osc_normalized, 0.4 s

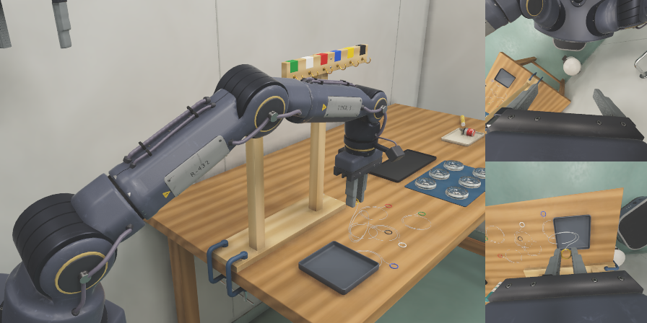R 527 -600 195, 6 2 -100, -81 59 -4, 20. L 307 -34 574, 0 0 -100, 0 100 0, 110. Camera -382 -565 671, 89 22 -39, 22 -97 -4

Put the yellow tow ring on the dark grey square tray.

[0.011, -0.107, -0.181, -0.063, 0.036, -0.016, 0.68, 0.000, 0.000, 0.000, 0.000, 0.000, 0.000, -1.00]
